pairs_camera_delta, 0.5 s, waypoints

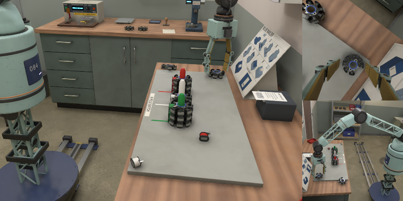R 335 -167 1348, -1 89 46, 94 -15 32, 99. Base. Camera 1384, 1 -89 -46

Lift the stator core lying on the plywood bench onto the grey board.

position x=-88 y=-43 z=+27 rotation rx=-5.2 ry=+5.8 rz=+3.9 grip=-1
